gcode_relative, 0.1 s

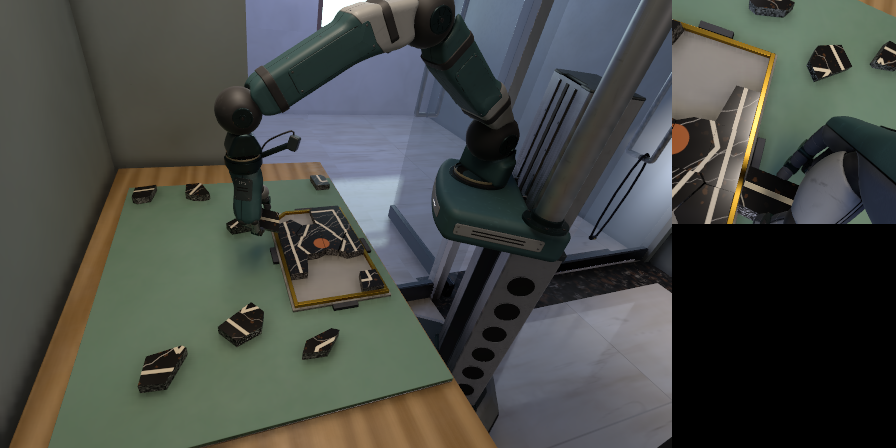R 506 296 97, -1 -62 -78, -5 78 -62, 24, tips 15 18 124, 15 70 125, 7 45 63. Base. Camera 261 866 515, 13 -82 -56, -97 -23 11

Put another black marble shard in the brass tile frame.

G91 G1 X-14.1 Y0.1 Z0.2 A-1.1 B2.3 C6.8 S8.9
